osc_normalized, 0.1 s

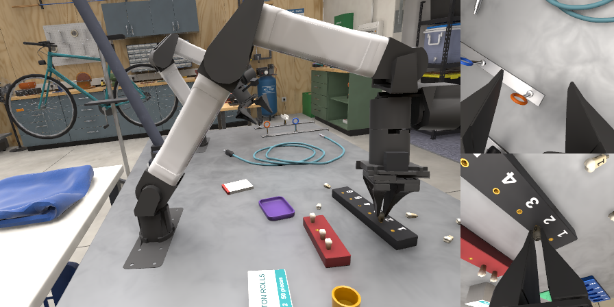R 483 -328 42, -5 -23 -97, 98 -22 0, 9. L 318 302 95, 53 -22 -82, -81 -42 -41, 75. Camera 257 -786 326, -7 94 -32, 100 4 -9

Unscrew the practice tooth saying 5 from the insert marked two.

[-0.005, -0.001, 0.000, -0.003, -0.002, 0.298, 0.82, 0.000, 0.000, 0.000, 0.000, 0.000, 0.000, -1.00]
